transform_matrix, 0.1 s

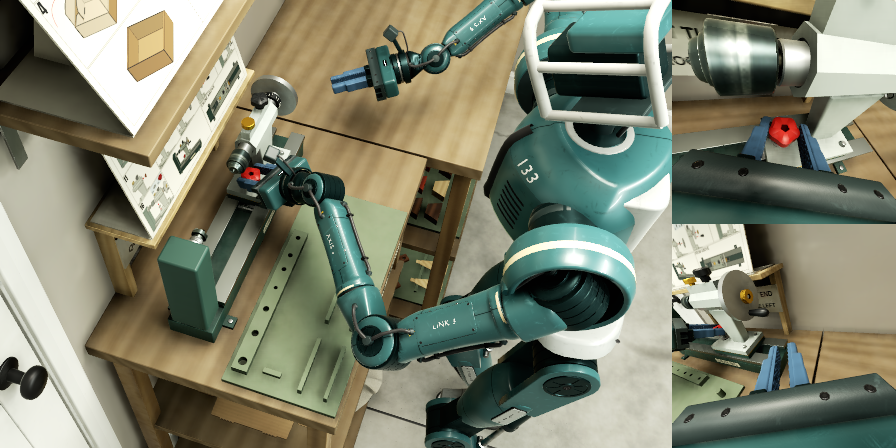R 469 -341 165, 92 29 -26, 30 -96 0, 12. L 595 -92 126, 75 -43 -49, -50 -87 0, 38. Base. Camera 305 867 1324, 7 -59 -80, -98 -17 4
right matrix: 0.251 0.297 0.921 0.469 0.080 -0.955 0.286 -0.341 0.965 0.002 -0.264 0.165; gripper: 0.012
left matrix: 0.429 -0.500 0.752 0.595 -0.247 -0.866 -0.435 -0.092 0.869 0.000 -0.495 0.126; gripper: 0.038
base: 0.000 0.000 0.000

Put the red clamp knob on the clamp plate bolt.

right matrix: 0.252 0.296 0.921 0.470 0.079 -0.955 0.286 -0.341 0.964 0.001 -0.264 0.164
left matrix: 0.443 -0.500 0.744 0.596 -0.259 -0.866 -0.427 -0.093 0.858 -0.003 -0.513 0.116; gripper: 0.000
